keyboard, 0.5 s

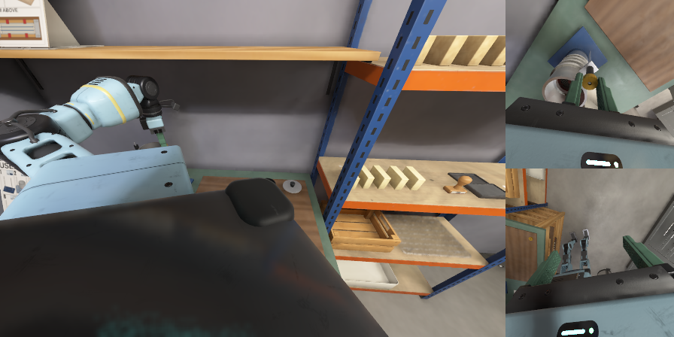R 458 114 -152, 1 100 0, 44 -1 -90, 110. L -353 338 586, 0 100 0, 48 0 -88, 25. Base. Head 64 38. Camera 598, 0 62 79, 100 0 0

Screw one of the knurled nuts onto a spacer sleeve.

L> a1 e59 x25
